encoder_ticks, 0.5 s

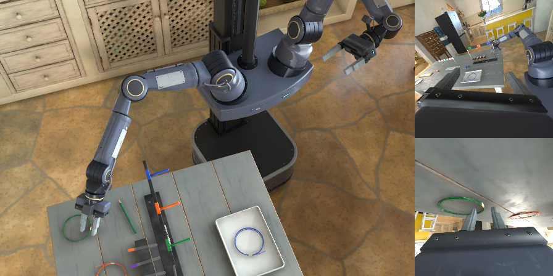R joints -84 -60 -123 52 124 -26 -4, 307 -882 20, 44 -53 -73, 76 64 0, 34. L joints -5 0 -5 107 58 78 53, 370 67 415, 4 -97 -24, -92 6 -39, 110. Torso joints 485. Base. Camera 1100 -836 1668, -47 26 -84, 50 86 -1
1095,1362,644,2645,3460,1750,1999,34,1987,2053,1988,3261,2708,2941,2646,110,485,0,0,2048

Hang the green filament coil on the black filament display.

1094,1353,650,2637,3462,1745,1991,0,1987,2053,1988,3261,2708,2941,2646,110,485,0,0,2048
